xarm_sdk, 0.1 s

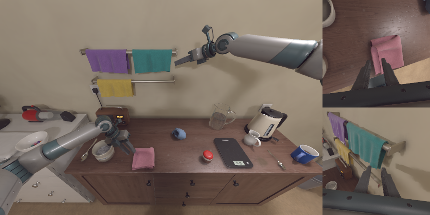R 819 -104 653, 66 62 -43, 68 -73 0, 30. L 537 192 186, 1 -37 -93, 0 -93 37, 32. Base. Head 0 35. Camera 144 1 802, 82 0 -58, 0 -100 0
right.set_servo_cartesian([818.9, -104.0, 653.4, 179.8, -64.5, 43.4])
right.set_gripper_position(200)
left.set_servo_cartesian([537.4, 191.9, 186.1, 158.4, -0.3, 0.1])
left.set_gripper_position(213)
base.move(0.0, 0.0, 0.0)
head.move(0.0, 34.9)

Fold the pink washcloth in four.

right.set_servo_cartesian([819.3, -104.5, 653.1, 180.0, -64.6, 43.2])
left.set_servo_cartesian([544.6, 169.5, 194.6, 166.4, -0.3, 0.1])
base.move(0.1, 0.0, 0.0)
head.move(-0.1, 34.9)
